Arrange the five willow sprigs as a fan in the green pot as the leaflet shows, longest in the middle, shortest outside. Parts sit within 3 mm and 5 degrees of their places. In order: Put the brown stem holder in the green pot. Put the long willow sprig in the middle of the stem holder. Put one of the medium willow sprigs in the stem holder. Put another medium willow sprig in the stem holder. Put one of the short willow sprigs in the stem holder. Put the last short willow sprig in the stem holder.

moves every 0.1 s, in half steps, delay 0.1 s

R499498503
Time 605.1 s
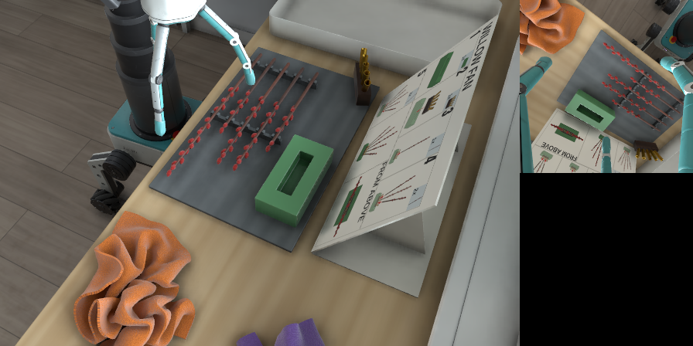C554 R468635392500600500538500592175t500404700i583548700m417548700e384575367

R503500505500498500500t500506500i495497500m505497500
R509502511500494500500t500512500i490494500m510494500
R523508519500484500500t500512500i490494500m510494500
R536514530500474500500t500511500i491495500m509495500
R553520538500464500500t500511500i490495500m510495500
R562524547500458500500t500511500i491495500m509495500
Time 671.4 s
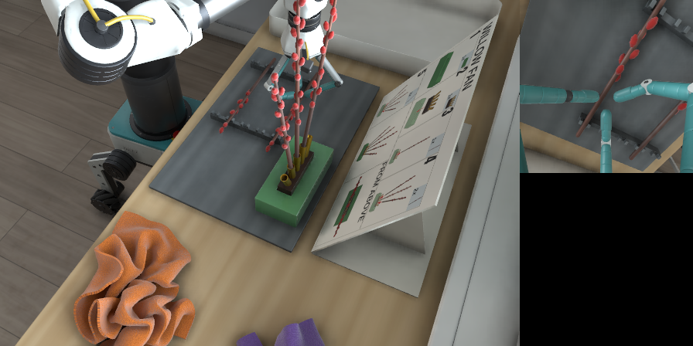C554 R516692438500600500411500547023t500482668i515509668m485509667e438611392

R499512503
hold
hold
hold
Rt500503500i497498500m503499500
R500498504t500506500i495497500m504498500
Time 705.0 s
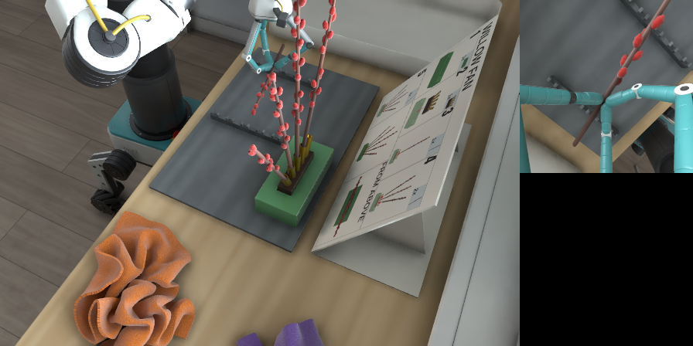C554 R502682448502598481403506522003t500488667i504503667m495503668e438617396

R546470480478458487500
R543470479475460485500
R540470477472460484500
R534468475469464483500
R530468473468466484500
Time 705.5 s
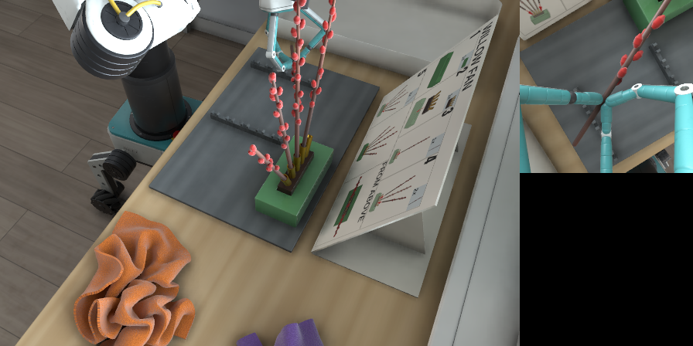C554 R513676442518593468402516490003t500488667i504503667m495503668e443610394

R525470471465468484500
R522470471462468483500
R518470471460470484500
R515470470459472485500
R511472468459476485500
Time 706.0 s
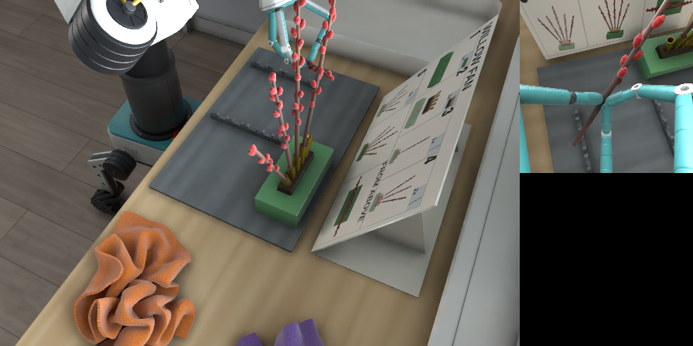C554 R520669434538580453410521463003t500488667i504503667m495503668e445606392

R508474467459476485500
R506474466457478486500
R504474467455478487500
R503474466456480489500e492494491
R501474467454480490500e489496490
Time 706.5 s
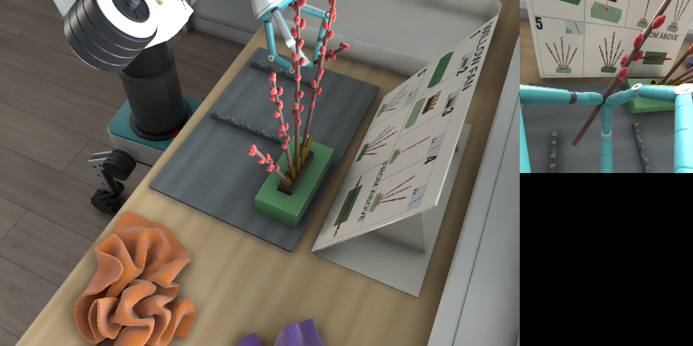C554 R523663426555559440420515442003t500488667i504503667m495503668e446603390

R499474463454482490500
R498474464453482491500
R496476463453482491500
R496476463454484492500e484490484
R494476462452484493500e467502483
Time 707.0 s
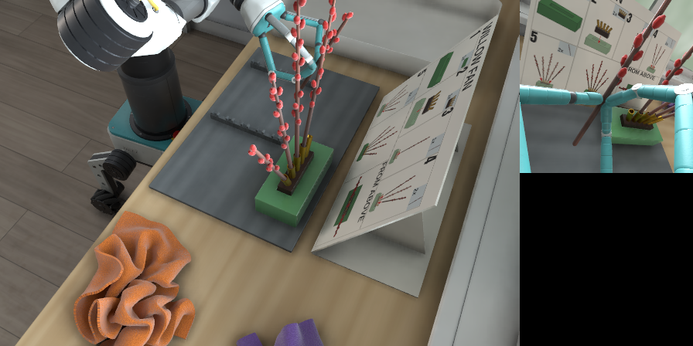C554 R524656417568531433430497428003t500488667i504503667m495503668e444600388

R494474462453484495500e454510481
R494476462453484495500e450508478
R493476460453484495500e446504476
R494476459454484497500e447498478
R497478460455486499500e456490477
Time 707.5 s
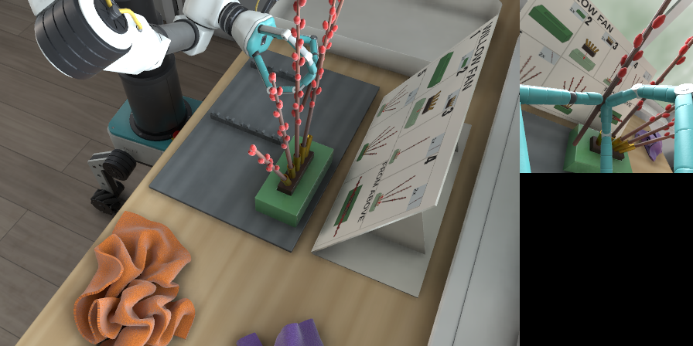C554 R524650409575508435438477425003t500488667i504503667m495503668e437602385

R501482462462488499500
R507490468471490498500
R510494473483492499500
R510498482
R507498491497498499500
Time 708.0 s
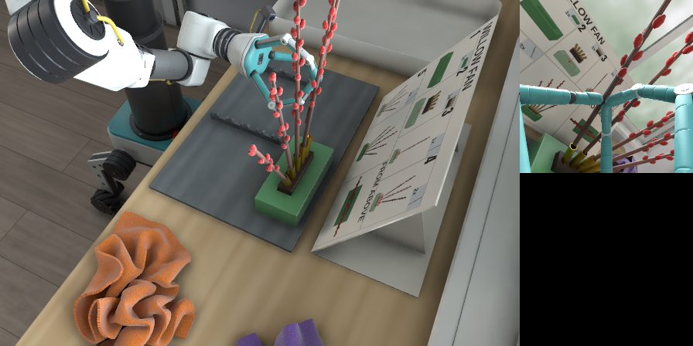C554 R525646402581492441444459428003t500488667i504503667m495503668e431600381

hold
hold
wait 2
R499504503
R498508501498502501500
R499514498
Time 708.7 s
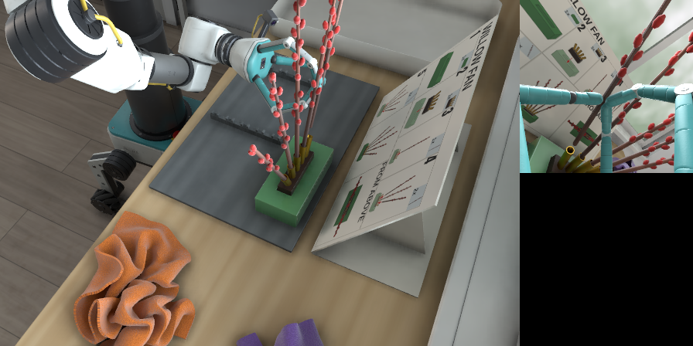C554 R526646400581491442444459428003t500488667i504503667m495503668e431599381

R497514495
R499512494500500500500
R500510493
R500510493
R499510491
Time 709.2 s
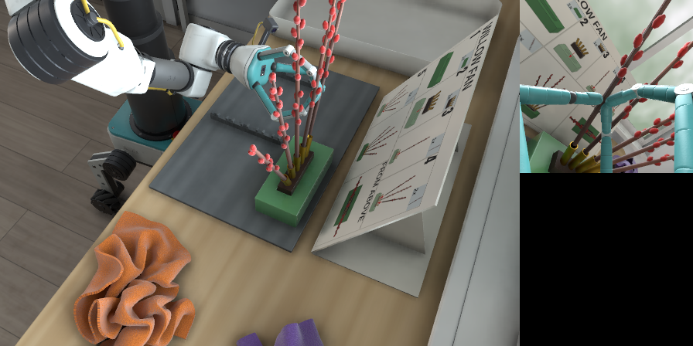C554 R526650399581491442444458429003t500488667i504503667m495503668e431600382

R498512492
R496514493e488510500
R494520494e482516501
R492524495e479520503
R491526493
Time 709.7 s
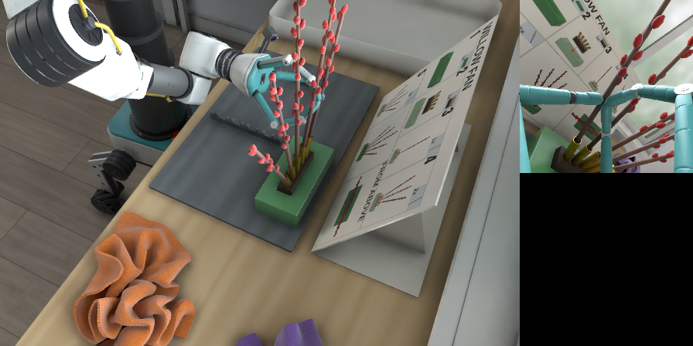C554 R525653397581491442444458429003t500488667i504503667m495503668e430602382

R491524493
R494518494
R495514496
hold
hold
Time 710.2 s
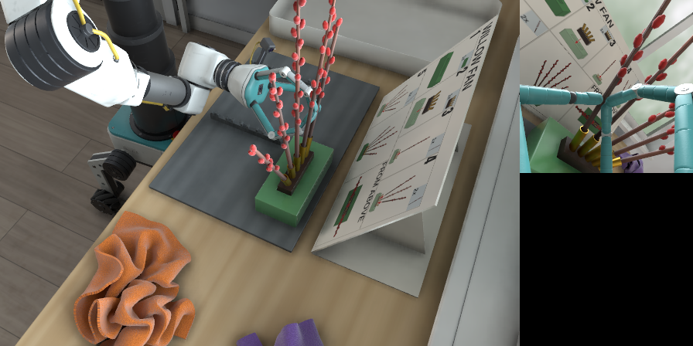C554 R524658395581491442444458429003t500488667i504503667m495503668e428605383

hold
R498498504i497497497
R496498505t500501499i500499498m501500498
R492498507t500498500i506503500m494503499
R487498510t500495501i510505501m490505500
R476498519i510505501m491505501
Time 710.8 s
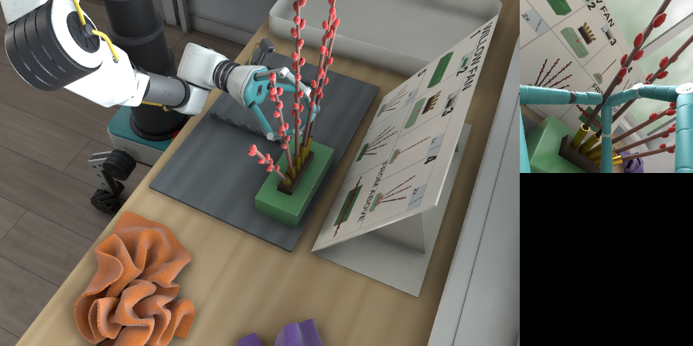C554 R524658396581491442444458429009t500486667i508505667m492505667e427605383

R465498528i505503501
R452494537i501501500e469518502
R442492543e462522502
R437488547e460522503
R440488545e463520504
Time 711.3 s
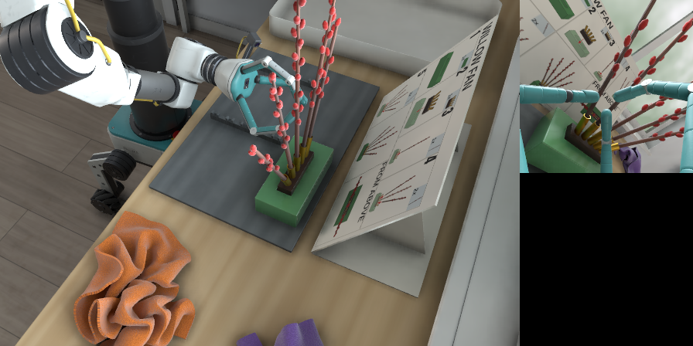C554 R516658401581491442444458429022t500483668i515509668m485509668e423608383

R454488536e465518504
R467492527e470516504
R481494516
hold
hold
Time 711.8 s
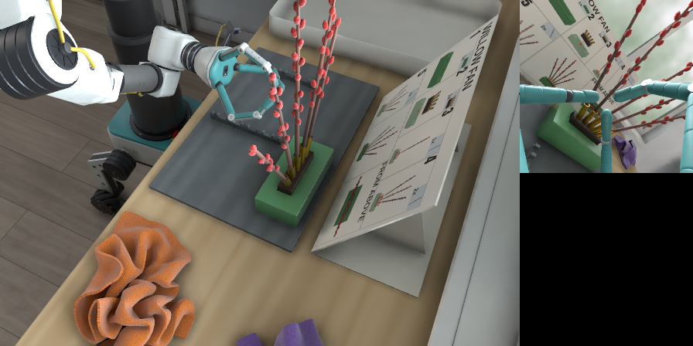C554 R507657407581491442444458429022t500483668i515509668m485509668e417612384

hold
R490496503500498500500t500497500i502501500m498501500
R479492503501496502500t500492500i507504500m493504500
R460488503502490503500t500487502i512506502m488507502
R443484501504486507500t500487515i514508517m486508517
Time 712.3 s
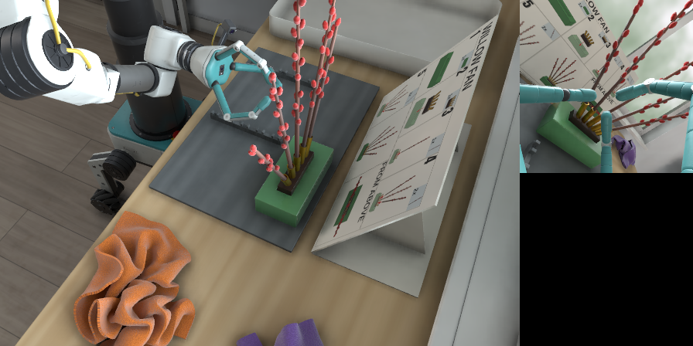C554 R505656408582492443445458428033t500476668i520512668m480511668e416611384

R431480501502482508500t500480531i515509531m485508531e425452463
R431480501502482508500t500485525i513508525m487507525e415452466
R443482501501484506500t500489511i512507512m488507512
R457486502502488503500t500486502i512507502m487508502
Rt500482501i514508500m486509500
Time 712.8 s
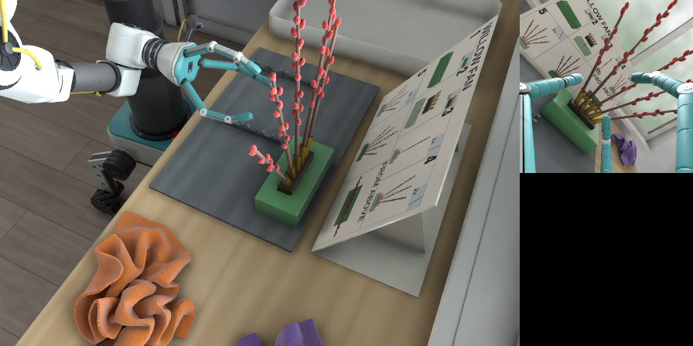C554 R493653408588498452456457421087t500451698i544525700m456525699e402603377

Rt500481501i515509500m485509500
Rt500483500i515509500m485508500
Ri510506500
hold
hold
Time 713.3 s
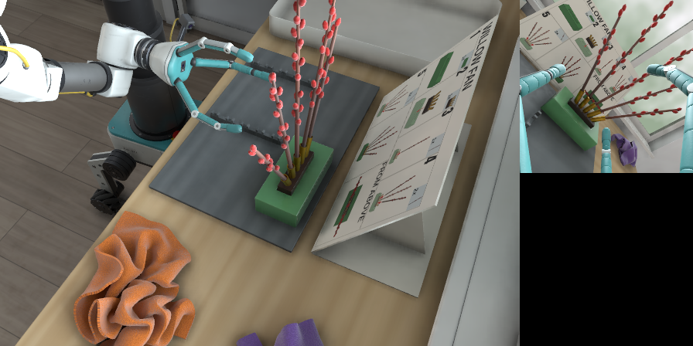C554 R491653408589498454458457420139t500424699i565538700m434538699e399601376

hold
hold
hold
hold
hold
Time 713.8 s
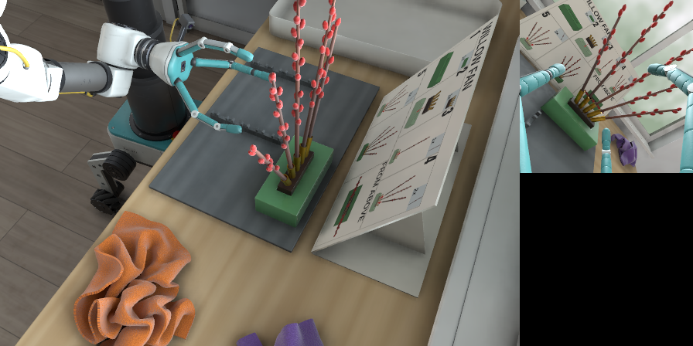C554 R491653408589498454458457420139t500424699i566538700m434538699e399601376

hold
hold
hold
hold
hold
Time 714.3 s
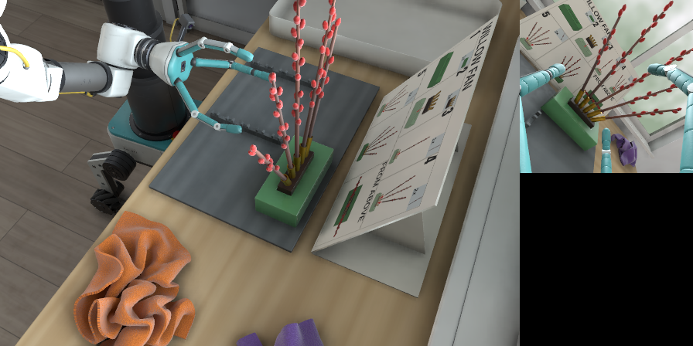C554 R491653408589498454458457420139t500424699i566538700m434538699e399601376

done
